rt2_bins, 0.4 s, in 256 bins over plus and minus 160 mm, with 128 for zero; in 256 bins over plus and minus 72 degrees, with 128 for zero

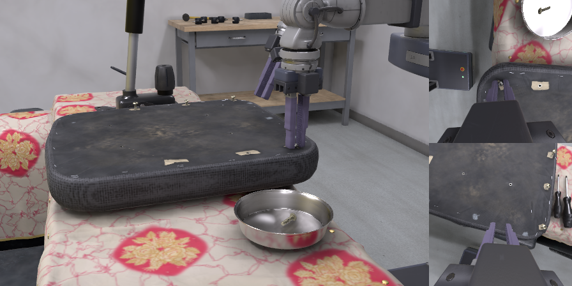R 596 -54 112, 46 10 -88, 21 -98 0, 22. L 638 228 84, 1 0 -100, 98 18 1, 12. Camera 1019 1029 378, -25 -91 -32, -96 27 -1

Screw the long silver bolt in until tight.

0 128 128 128 128 128 128 184 128 128 128 128 129 43 224
